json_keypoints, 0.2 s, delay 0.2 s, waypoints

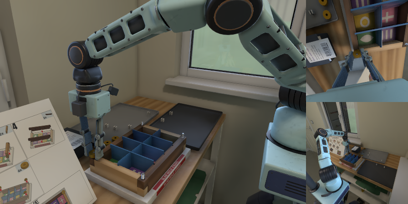R 542 276 880, 0 1 -100, -100 -5 0, 27. Base. Camera 128 668 1237, 45 -82 -35, -87 -49 2
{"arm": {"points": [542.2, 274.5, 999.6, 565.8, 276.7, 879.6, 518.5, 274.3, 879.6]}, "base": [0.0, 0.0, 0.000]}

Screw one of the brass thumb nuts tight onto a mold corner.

{"arm": {"points": [542.0, 273.0, 998.3, 570.9, 275.3, 878.4, 513.4, 272.0, 878.3]}}
